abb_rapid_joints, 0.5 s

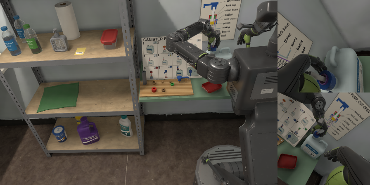R joints 126 15 -79 131 -84 98 -64, 280 3 1079, 0 0 -100, 100 0 0, 96, tips 15 -12 123, 21 106 124, 4 106 125, -13 107 122, -28 104 102. L joints 93 32 -94 82 97 -51 -8, 571 67 926, 0 0 -100, -55 83 0, 51, tips 15 -14 124, 24 -80 125, 6 -80 126, -10 -41 62, -21 -40 56. Torso joints 361. Base. Camera -793 560 1742, 76 3 -65, -4 -100 -9
T_ROB_R: MoveAbsJ [126.1,15.0,-79.3,131.0,-83.9,98.2,-63.5], vmax, fine, tool0;
T_ROB_R: g_MoveTo 96.0;
T_ROB_R: Set_thumb [15.0,-12.0,123.1];
T_ROB_R: Set_index [21.1,105.6,124.2];
T_ROB_R: Set_middle [4.0,106.3,125.3];
T_ROB_R: Set_ring [-12.5,106.7,121.6];
T_ROB_R: Set_little [-28.1,104.4,102.2];
T_ROB_L: MoveAbsJ [92.9,32.2,-93.9,82.2,97.4,-51.3,-8.5], vmax, fine, tool0;
T_ROB_L: g_MoveTo 50.8;
T_ROB_L: Set_thumb [14.8,-14.0,124.3];
T_ROB_L: Set_index [24.3,-79.5,125.5];
T_ROB_L: Set_middle [6.4,-80.0,125.6];
T_ROB_L: Set_ring [-9.8,-41.0,62.3];
T_ROB_L: Set_little [-21.4,-39.7,56.1];
Set_torso [360.6];
Set_base [0.0,0.0,0.0];

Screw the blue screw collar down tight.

T_ROB_R: MoveAbsJ [126.0,15.0,-79.4,130.9,-83.9,98.2,-63.6], vmax, fine, tool0;
T_ROB_R: Set_thumb [14.9,-12.0,123.1];
T_ROB_L: MoveAbsJ [102.4,28.1,-106.3,94.2,66.6,-58.4,64.4], vmax, fine, tool0;
T_ROB_L: g_MoveTo 51.0;
T_ROB_L: Set_thumb [15.0,-14.1,124.3];
T_ROB_L: Set_index [24.3,-79.3,125.5];
T_ROB_L: Set_middle [6.3,-80.7,125.6];
T_ROB_L: Set_ring [-9.8,-40.7,65.6];
T_ROB_L: Set_little [-21.6,-39.7,59.5];
Set_base [0.0,-0.1,0.0];
